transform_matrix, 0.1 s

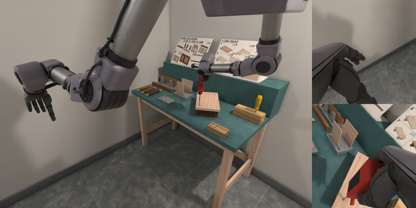R 392 -459 251, 9 6 -99, 43 -90 -1, 35, tips 6 20 123, 22 68 124, 5 73 125, -12 43 56, -28 40 51. L 594 423 335, 0 0 -100, -100 0 0, 96, tips 15 12 123, 26 -105 124, 5 -106 125, -16 -106 122, -40 -102 103. Base. Camera -154 489 669, 65 -60 -47, -70 -72 -4
right matrix: 0.900 0.428 0.087 0.392 0.425 -0.904 0.056 -0.459 0.103 -0.013 -0.995 0.251; gripper: 0.035; thumb: 0.006 0.020 0.123; index: 0.022 0.068 0.124; middle: 0.005 0.073 0.125; ring: -0.012 0.043 0.056; little: -0.028 0.040 0.051
left matrix: 0.000 -1.000 0.002 0.594 -1.000 0.000 -0.002 0.423 0.002 -0.002 -1.000 0.335; gripper: 0.096; thumb: 0.015 0.012 0.123; index: 0.026 -0.105 0.124; middle: 0.005 -0.106 0.125; ring: -0.016 -0.106 0.122; little: -0.040 -0.102 0.103
base: 0.000 0.000 0.000

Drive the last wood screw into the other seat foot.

right matrix: 0.910 0.409 0.073 0.382 0.405 -0.912 0.059 -0.456 0.091 -0.024 -0.996 0.233; gripper: 0.021; thumb: 0.017 0.054 0.113; index: 0.021 0.054 0.120; middle: 0.005 0.056 0.120; ring: -0.012 0.042 0.056; little: -0.027 0.040 0.051
left matrix: 0.000 -1.000 0.000 0.592 -1.000 0.000 0.000 0.425 0.000 0.000 -1.000 0.335
